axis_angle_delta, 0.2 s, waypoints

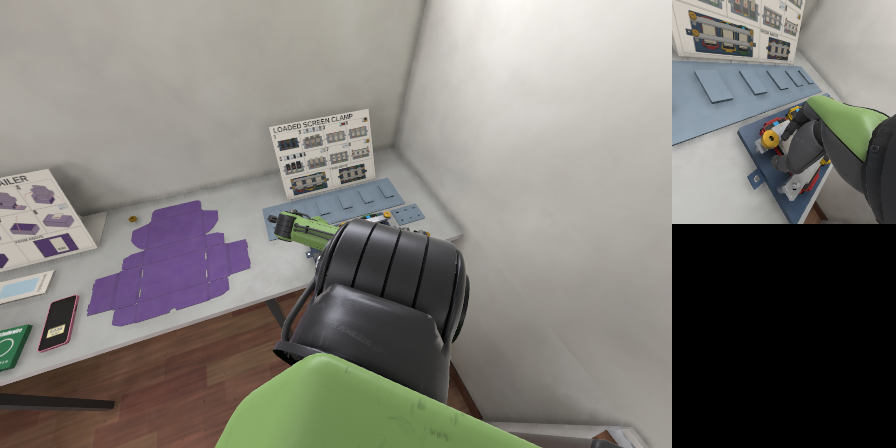R 334 -513 67, 0 -1 -100, -33 -94 1, 17, tips 15 25 124, 15 69 125, 6 44 74, -10 41 66. Base. Head -68 53. Camera 80 -71 815, 22 -56 -80, -93 -37 0

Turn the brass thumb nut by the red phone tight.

position: -0.1 0.0 0.1; rotation: -0.47 -0.89 -0.01 0.1; gripper: 1.7; thumb: 0.0 0.0 0.0; index: 0.0 0.0 0.0; middle: 0.0 0.0 0.0; ring: 0.0 0.0 0.0
base: 0.0 0.0 0.0
head: 0.1 0.0
